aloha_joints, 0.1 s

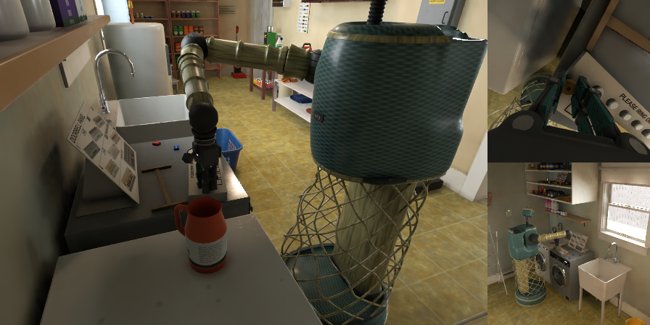R joints 99 29 71 118 90 74 -108, 595 16 62, 0 0 -100, 28 -96 0, 21. Torso joints 670. Base. Camera 718 813 573, -26 -84 -47, -96 29 1
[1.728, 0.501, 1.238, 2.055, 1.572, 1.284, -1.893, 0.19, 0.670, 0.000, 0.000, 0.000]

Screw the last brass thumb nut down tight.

[1.731, 0.499, 1.234, 2.053, 1.576, 1.281, -1.476, 0.15, 0.671, 0.000, 0.000, 0.000]
